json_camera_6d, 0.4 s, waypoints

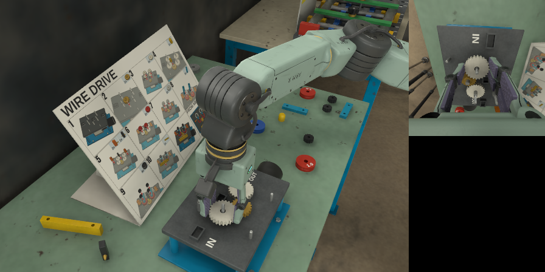R 34 132 655, 0 76 65, -89 -30 35, 47. Base. Camera 1467, 0 -76 -65
{"arm": {"position": [0.034, 0.132, 0.655], "rotation": [-0.460, 0.577, -0.675, -0.888, -0.296, 0.352], "gripper": 0.047}, "base": [0.000, 0.000, 0.000]}

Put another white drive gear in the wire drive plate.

{"arm": {"position": [0.034, 0.145, 0.667], "rotation": [-0.468, 0.576, -0.670, -0.883, -0.298, 0.361], "gripper": 0.038}, "base": [0.000, 0.000, 0.000]}
